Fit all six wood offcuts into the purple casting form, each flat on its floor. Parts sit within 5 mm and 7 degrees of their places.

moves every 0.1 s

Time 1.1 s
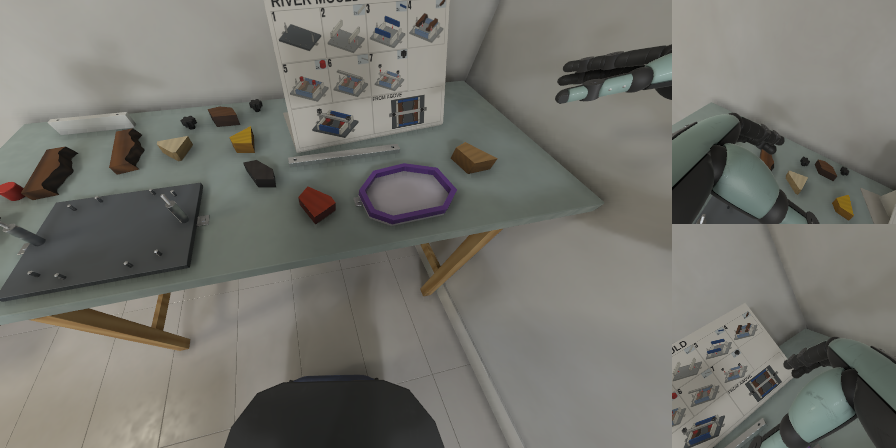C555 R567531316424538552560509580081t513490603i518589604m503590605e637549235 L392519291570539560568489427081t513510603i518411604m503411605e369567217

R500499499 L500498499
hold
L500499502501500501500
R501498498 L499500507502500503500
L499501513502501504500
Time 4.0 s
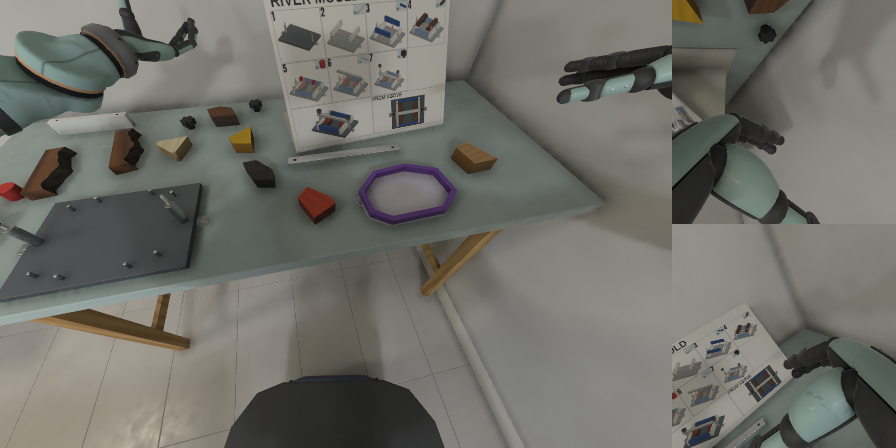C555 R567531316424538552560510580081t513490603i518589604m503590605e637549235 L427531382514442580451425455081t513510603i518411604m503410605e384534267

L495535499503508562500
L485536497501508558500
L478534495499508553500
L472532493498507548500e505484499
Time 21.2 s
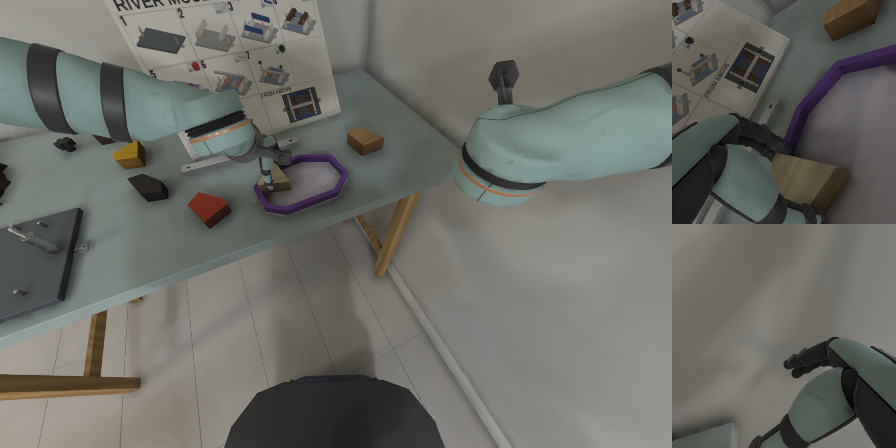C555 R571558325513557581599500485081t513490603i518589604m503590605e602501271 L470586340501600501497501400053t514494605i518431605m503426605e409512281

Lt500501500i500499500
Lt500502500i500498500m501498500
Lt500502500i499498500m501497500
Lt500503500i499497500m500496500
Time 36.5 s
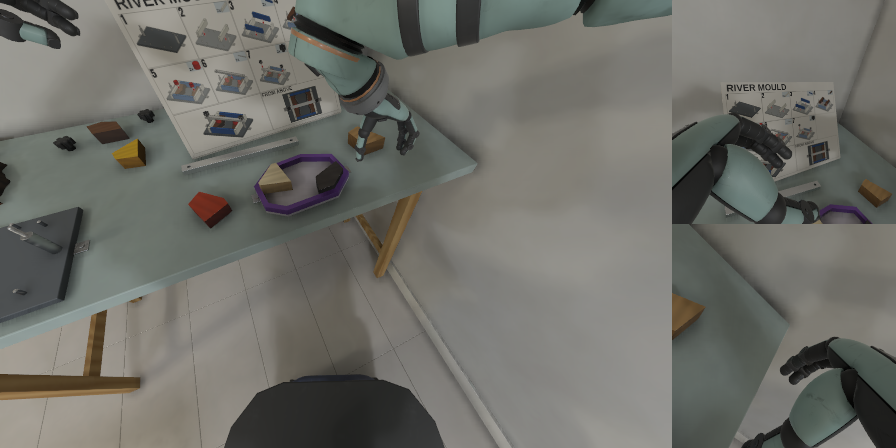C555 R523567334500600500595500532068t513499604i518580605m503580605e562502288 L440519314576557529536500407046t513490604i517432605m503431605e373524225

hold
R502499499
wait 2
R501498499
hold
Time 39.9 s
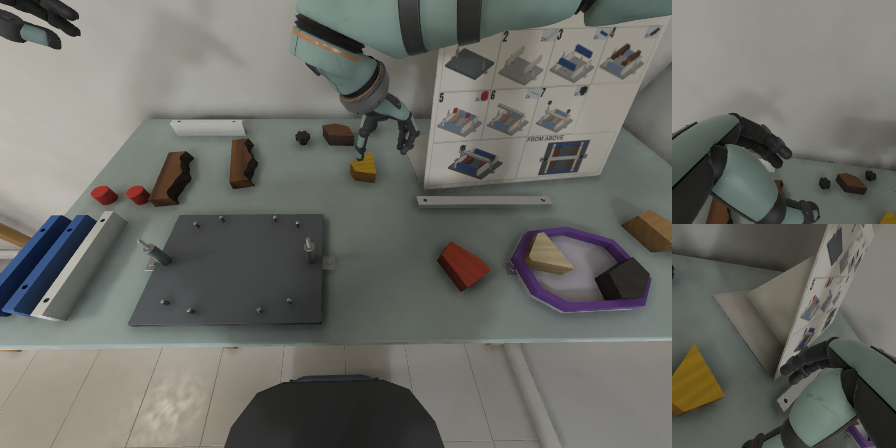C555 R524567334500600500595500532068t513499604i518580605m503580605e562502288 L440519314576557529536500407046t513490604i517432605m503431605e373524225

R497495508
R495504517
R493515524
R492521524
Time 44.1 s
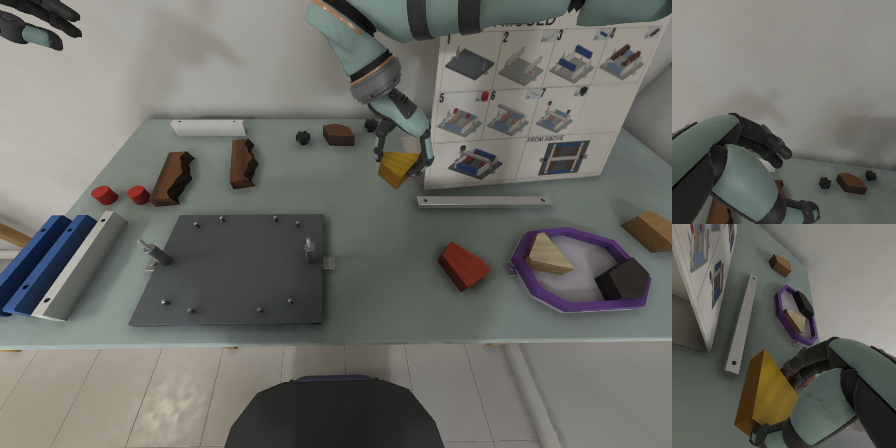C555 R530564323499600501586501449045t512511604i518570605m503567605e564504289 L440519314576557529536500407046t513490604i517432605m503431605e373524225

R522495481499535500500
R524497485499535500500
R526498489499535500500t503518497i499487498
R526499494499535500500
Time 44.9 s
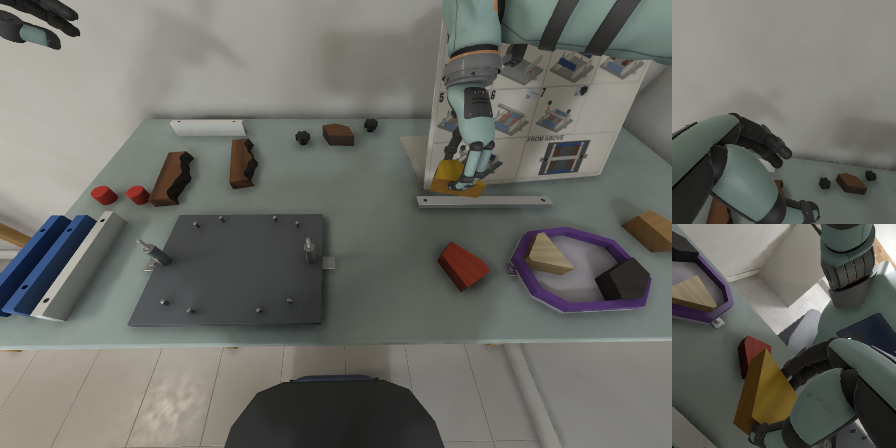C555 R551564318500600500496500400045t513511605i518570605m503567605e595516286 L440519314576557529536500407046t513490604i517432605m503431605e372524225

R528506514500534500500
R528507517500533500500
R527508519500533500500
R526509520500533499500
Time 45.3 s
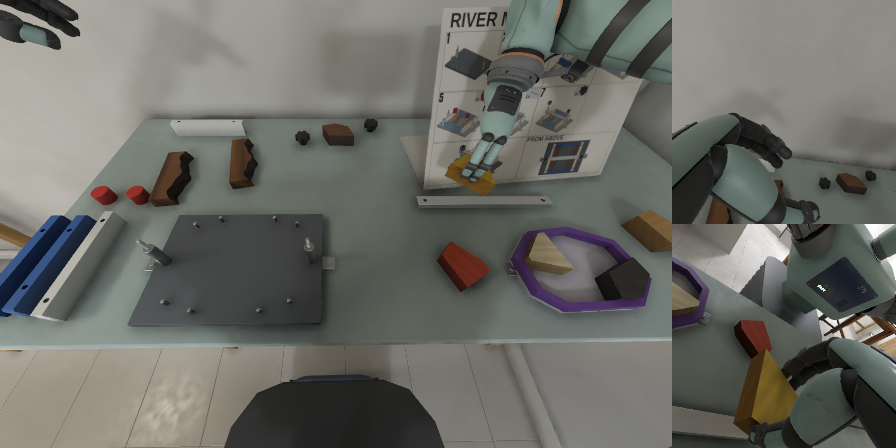C555 R562567325499600499452499412045t513511605i518570605m503567605e605524283 L440519314576557529536500407046t513490604i517432605m503431605e372524225

R522510517500531499500
R516511513501526500500
R510509508501519500500
R504506503500513500500
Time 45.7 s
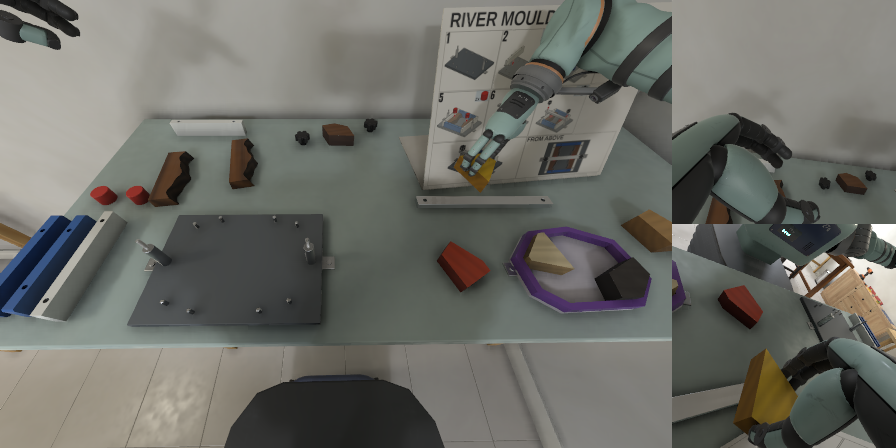C555 R571573333500600500418499443045t513511605i518570605m503567605e611529280 L440519314576557529536500407046t513490604i517432605m503431605e372524225

R501503500500508500500
R500500499
Rt501517497i499487499m501496499
hold
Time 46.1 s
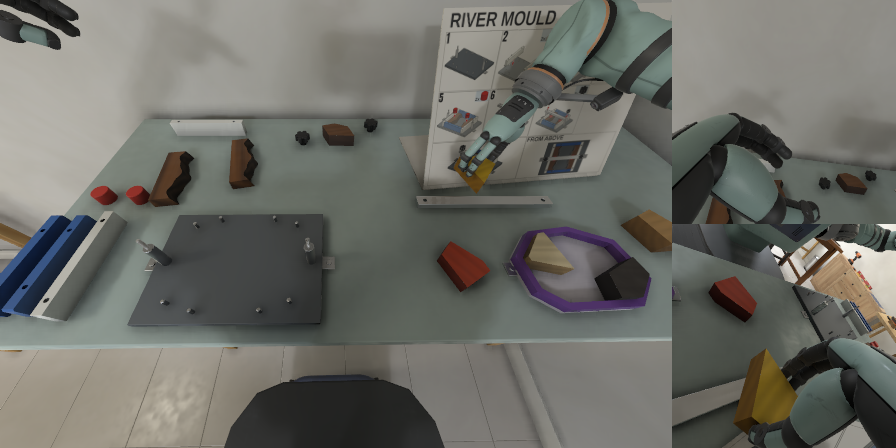C555 R571574333500600499414499449045t513511604i518570605m503567605e612530279 L440519314576557529536500407046t513490604i517432605m503431605e372524225

hold
hold
hold
R499499498
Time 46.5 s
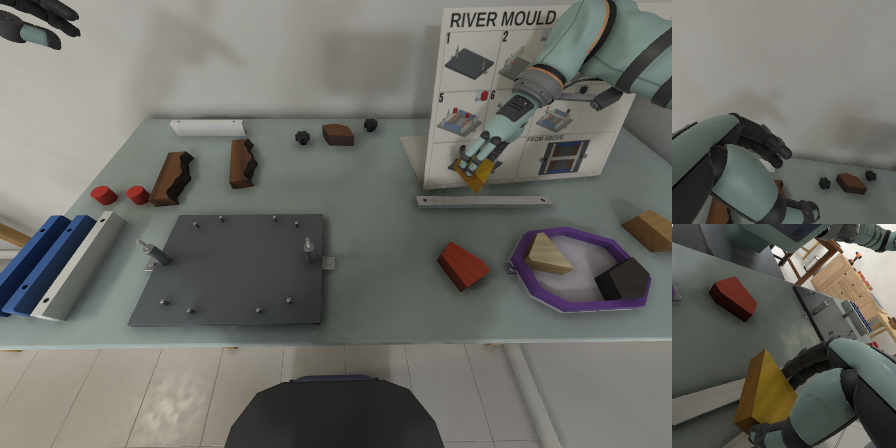C555 R571574333500600500414499449045t513511604i517570605m504567605e612530279 L440519314576557529536500407046t513490604i517432605m503431605e372524225

hold
hold
hold
B500500496
B500501485
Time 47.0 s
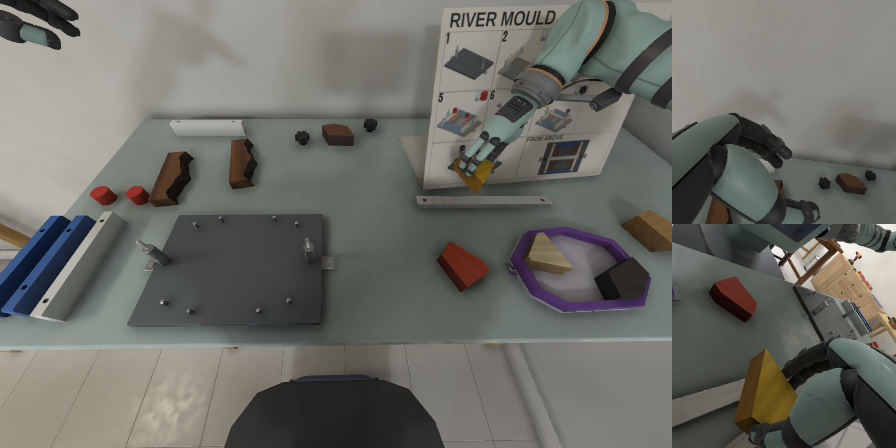C555 R571574333500600499414499449045t513511604i517570605m504567605e612530279 L440519314576557529536500407046t513490604i517432605m503431605e372524225

B500501470
B500501455
Rt500517498 B500501444
R502499499 B500502437
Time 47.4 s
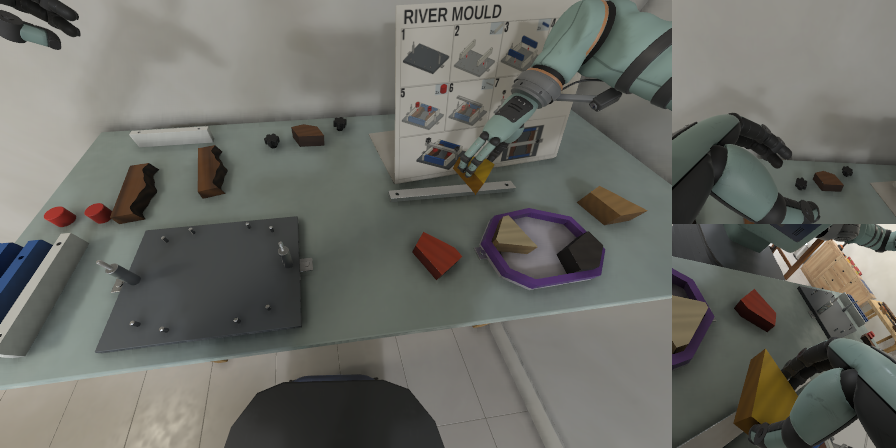C555 R571574333500600499414500449045t513511604i517570605m504567605e612530279 L440519314576557529536500407046t513490604i517432605m503431605e373524225

B500502433
B500502433
B500502438
B500501447
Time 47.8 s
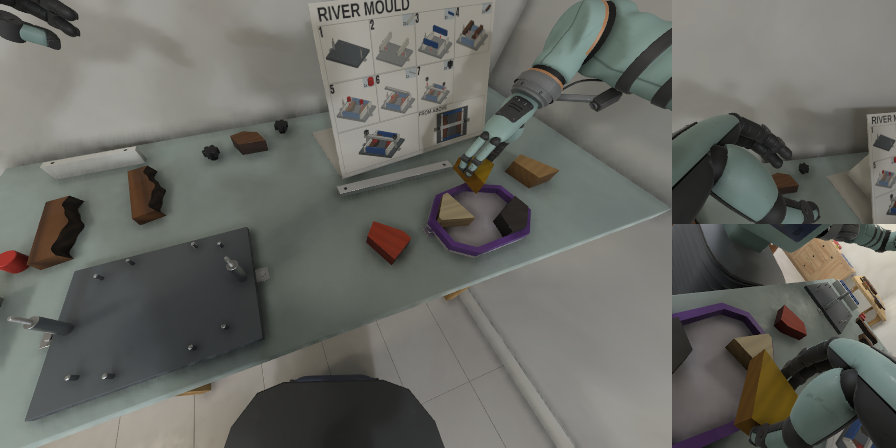C555 R571574333500600500414499449045t512511605i517570605m504567605e614530277 L440519314576557529536500407046t513490604i517432605m503431605e373524228

Rt501516498i500488499 B501501459
Rm500496500 B501501473
hold
hold
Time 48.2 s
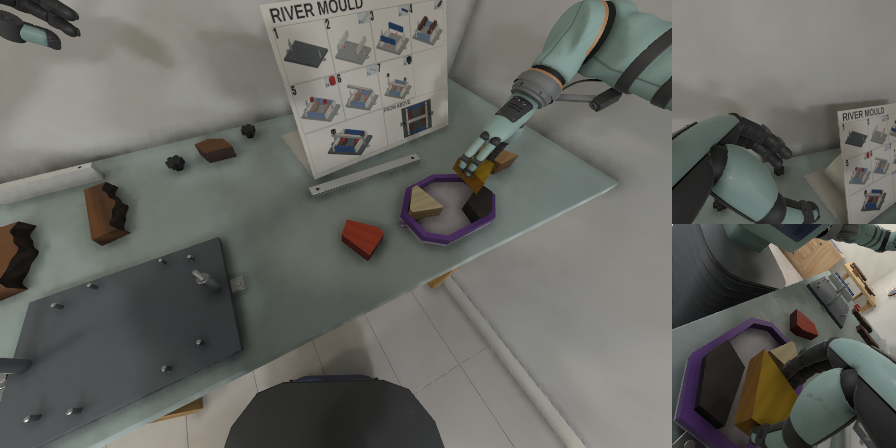C555 R571574333499600499414499449045t512511605i518570605m504567605e612530279 L440519314576558529536500407046t513490604i517432605m503431605e372524225

hold
hold
hold
hold
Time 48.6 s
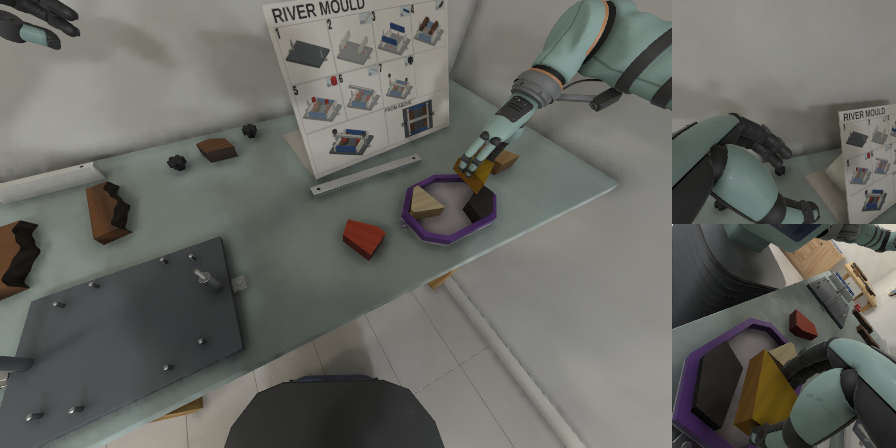C555 R571574333500600500414499449045t512511605i518570605m504567605e612530279 L440519314576557530536500407046t513490604i517432605m503431605e372524225

R500499499500501500500
R499500499501502500500
R499502500501504500500t502515498i499489499
R498504500501505501500
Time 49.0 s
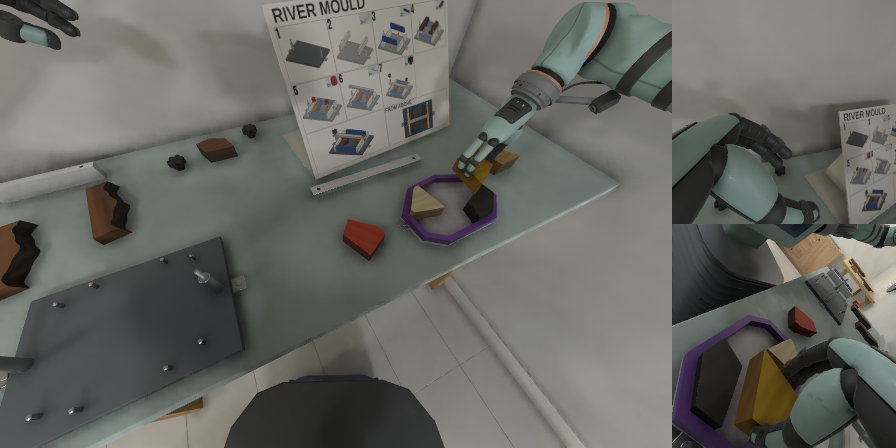C555 R570575334500600500413500451045t512511605i518570605m504567605e613531279 L440519314576557529536500407046t513490604i517432605m503431605e372524225

R499504500
R500503499501501500500
R500504499
R500506499
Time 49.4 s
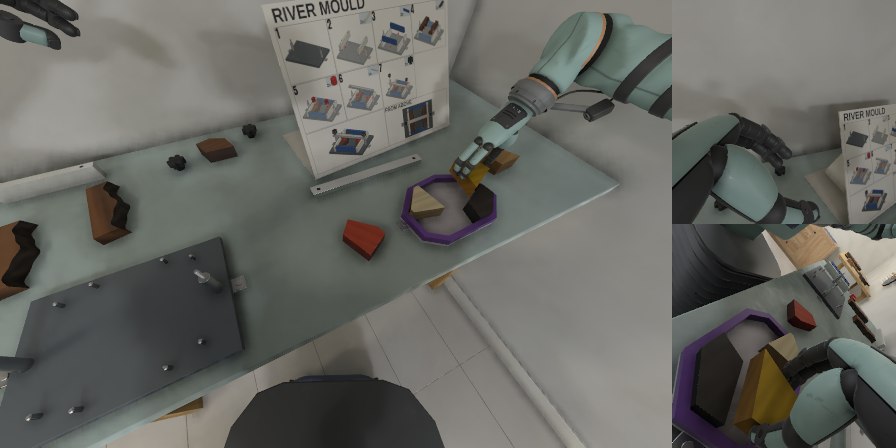C555 R570577334499600501411500454045t513511605i517570605m504567605e614532278 L440519314576557529536500407046t513490604i517432605m503431605e372524225

R500506499
R500506498
R501506497
R502505497
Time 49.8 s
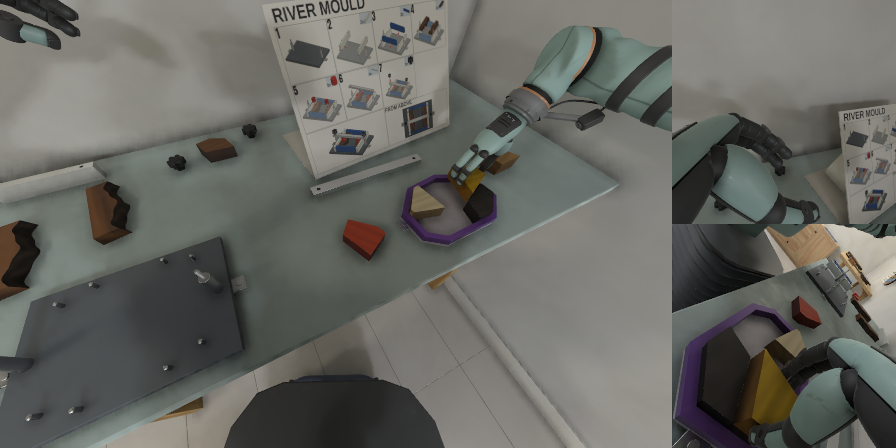C555 R570581334499600501411500454045t513511605i517570605m504567605e614533278 L440519314576557529536500407046t513490604i517432605m503431605e372524225

R501504498
R501504499
R501504499
R501504499
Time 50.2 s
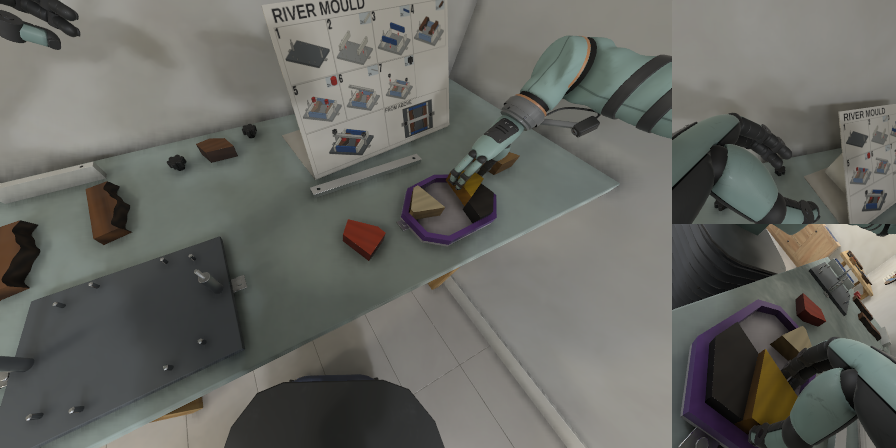C555 R571584334499600501411500454045t513511605i517570605m504567605e615534278 L440519314576557529536500407046t513490604i517432605m503431605e372524225

R501504500
R501503500
R501501499
hold
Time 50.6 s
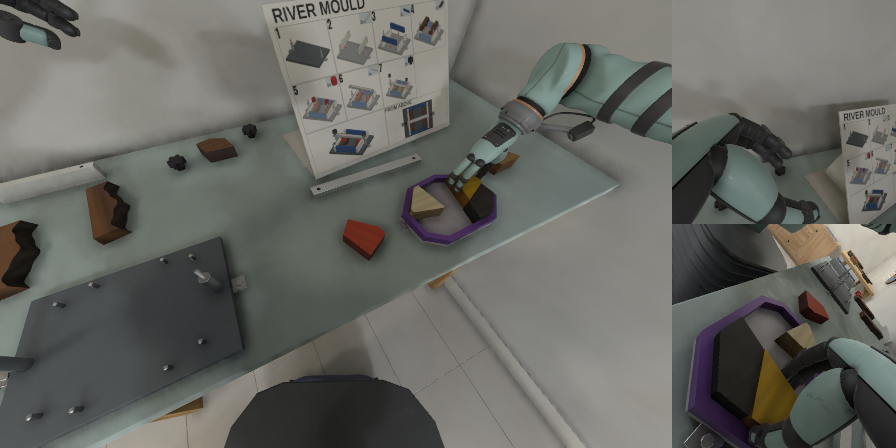C555 R571585334499600501411500454045t513511605i517570605m504567605e615535278 L440519314576557529536500407046t513490604i517432605m503431605e372524225

hold
Rt501508499i500494499m500498499
Rt500499500i500499500m500499500
Ri500501500m500501500
Rt500498500i500501500m500502500
Rt500498500i500502500m500502500
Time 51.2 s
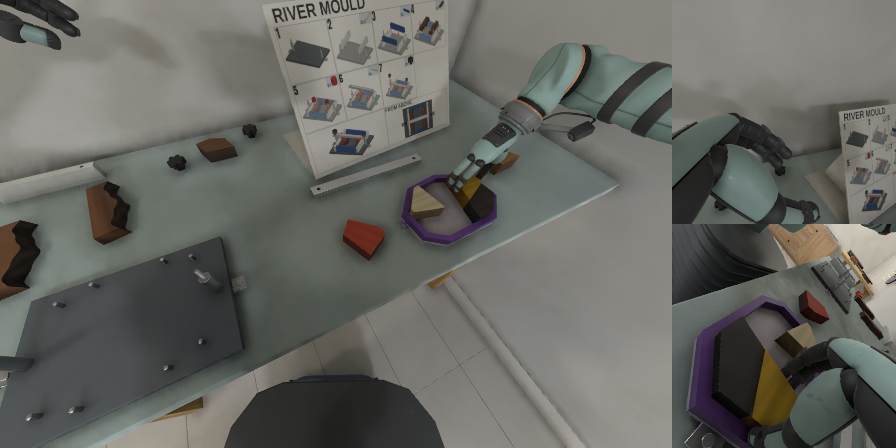C555 R571585334499600501411500454049t513509605i517572605m504569605e615535278 L440519314576557529536500407046t513490604i517432605m503431605e372524225

R500499499t500497500i500503500m500503500
Rt500492500i500509500m500508500
Ri500507500
Ri500503500
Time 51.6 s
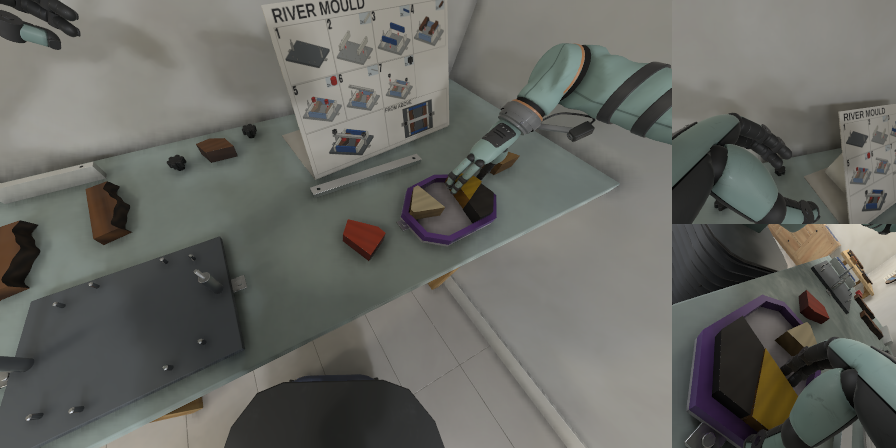C555 R571586334499600501411500454063t513502605i518580605m504576606e614535278 L440519314576557529536500407046t513490604i517432605m503431605e372524225

Ri500499500
R500494499i500498500
R500486498
R497484497497496498500
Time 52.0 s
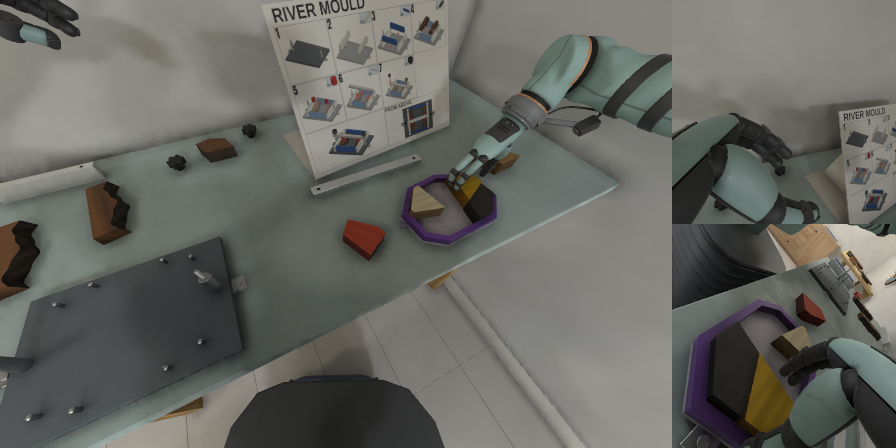C555 R571582334500600501411500453064t513501605i517578605m504577605e614534278 L440519314576557529536500407046t513490604i517432605m503431605e372524225

R493487496493488496500
R488491495489480492500
R485493493487474489500
R483492492487471487500
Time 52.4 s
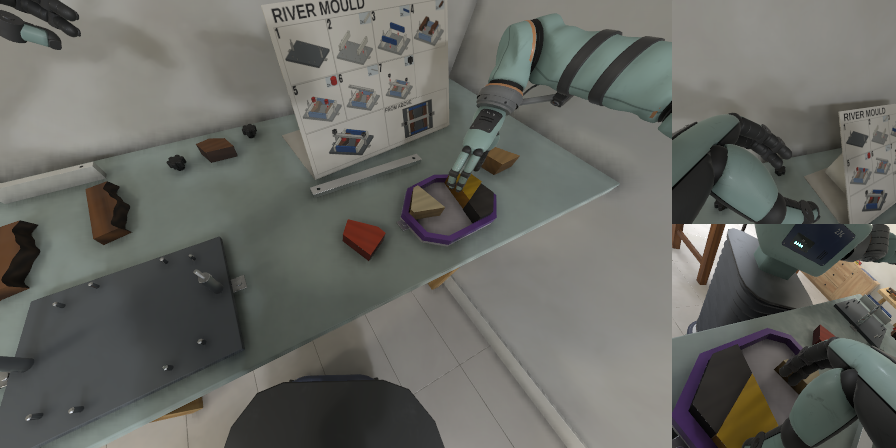C555 R566579331515598486431500427064t513501605i518578605m504577605e602530287 L440519314576557529536500407046t513490604i517432605m503431605e372524225

R482492491488470485500
R481493489490470484500
R480495488493470484500
R481496487495469485500
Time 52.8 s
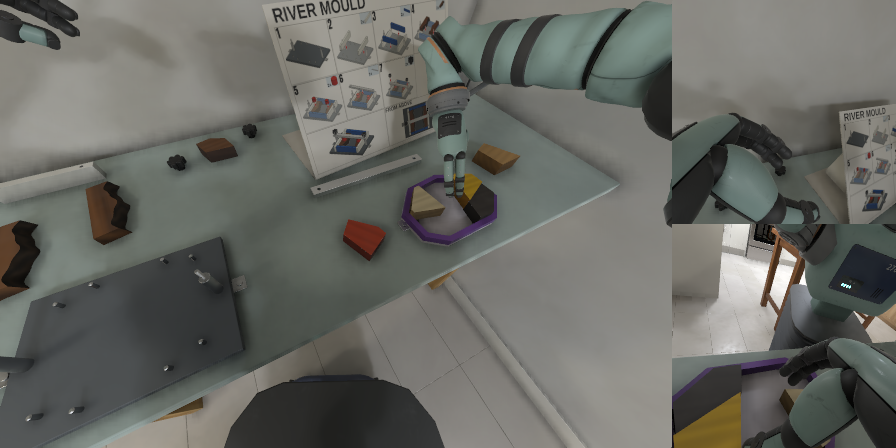C555 R559576327544589487471500404064t513501605i518578605m504577605e581522295 L440519314576557530536500407046t513490604i517432605m503431605e373524225

R481496486497468485500
R481495485499468488500
R482495485500467492500
R482496485500466496500
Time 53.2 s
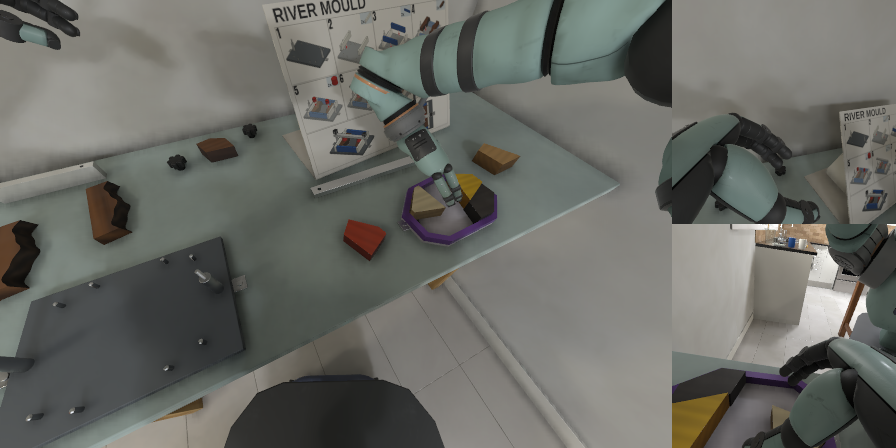C555 R551574322559580513522500403064t513501605i518578605m504577605e567513294 L440519314576557529536500407046t513490604i517432605m503431605e373524225

R483496485500466499500
R483496484500466500500
R483496485500466500500
R483497486500466500500
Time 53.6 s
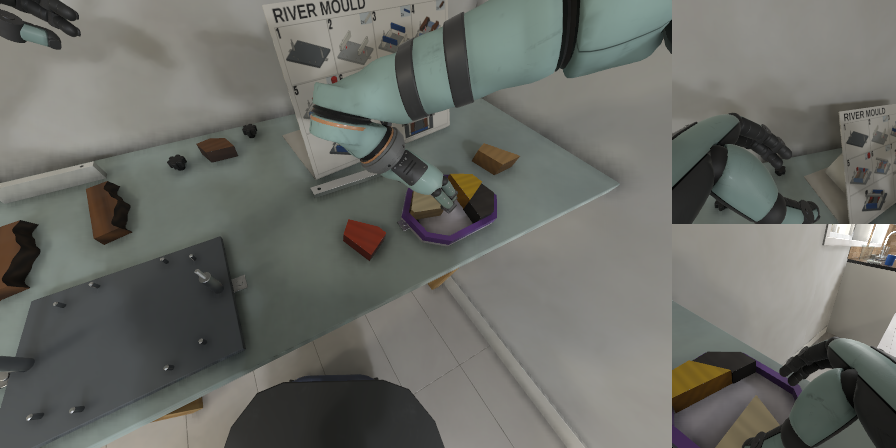C555 R543573317547579539564500423064t513501605i518578605m504577605e563506290 L440519314576557529536500407046t513490604i517432605m503431605e373524225

R483497485500466500500
R484497486499466501500
R485498487498466502500e505493495
R486498488495467502500e508495496
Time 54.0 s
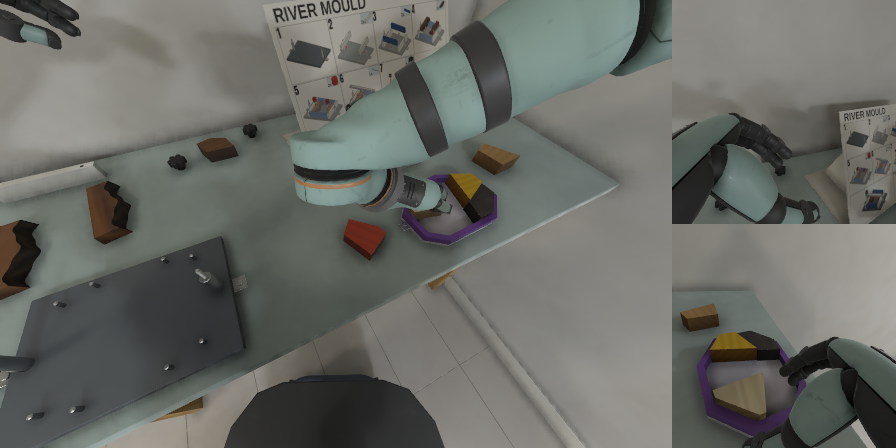C555 R534573312516581557596500473064t513501605i518578605m504577605e563501287 L440519314577557529536500407046t513490604i517432605m503431605e373524226

R486498489490468502500
R486498490486468501500
R487499491485469499500
R487499492484470498500
